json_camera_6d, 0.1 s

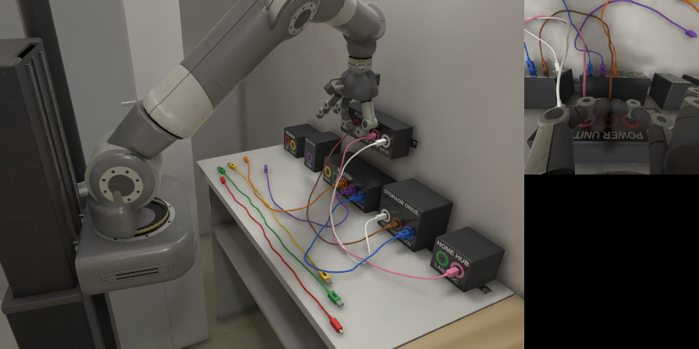R 249 -118 1142, 2 86 51, -43 -45 78, 0, tips 0 -14 159, 30 123 159, 0 7 161, -30 125 156. Camera 648, 0 -88 -47
{"arm": {"position": [0.249, -0.118, 1.142], "rotation": [-0.902, 0.241, -0.359, -0.432, -0.455, 0.779], "gripper": 0.000, "thumb": [0.000, -0.014, 0.159], "index": [0.030, 0.123, 0.159], "middle": [0.000, 0.007, 0.161], "ring": [-0.030, 0.125, 0.156]}}

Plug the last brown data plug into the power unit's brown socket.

{"arm": {"position": [0.259, -0.120, 1.146], "rotation": [-0.898, 0.251, -0.362, -0.439, -0.456, 0.774], "gripper": 0.000, "thumb": [0.000, -0.006, 0.154], "index": [0.030, 0.125, 0.157], "middle": [0.000, -0.009, 0.151], "ring": [-0.030, 0.123, 0.159]}}
